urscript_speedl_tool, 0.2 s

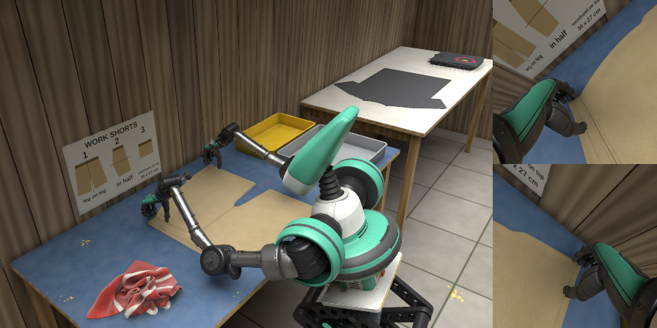R -179 996 1750, 0 100 0, -78 0 62, 57, tips 15 11 124, 21 83 126, 4 83 125, -12 84 122, -28 85 109. L -356 996 1358, 0 100 0, 78 0 -63, 57, tips 15 -11 124, 21 -83 125, 4 -83 125, -12 -83 122, -27 -85 109. Base. Camera 1035, -1 50 87, 100 3 0

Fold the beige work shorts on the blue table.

speedl(in_tool([0.002, 0.005, 0.027, 0.00, 0.00, 0.00]), a=5) # right
rq_move(104) # right
set_thumb([0.000, 0.000, 0.000]) # right
set_index([0.000, 0.000, 0.000]) # right
set_middle([0.000, 0.000, 0.000]) # right
set_ring([0.000, 0.000, 0.000]) # right
set_little([0.000, 0.000, 0.000]) # right
speedl(in_tool([0.000, -0.003, 0.023, 0.00, 0.00, 0.00]), a=5) # left
rq_move(104) # left
set_thumb([0.000, 0.000, 0.000]) # left
set_index([0.000, 0.000, 0.000]) # left
set_middle([0.000, 0.000, 0.000]) # left
set_ring([0.000, 0.000, 0.000]) # left
set_little([0.000, 0.000, 0.000]) # left
set_base([0.000, 0.000, 0.00])
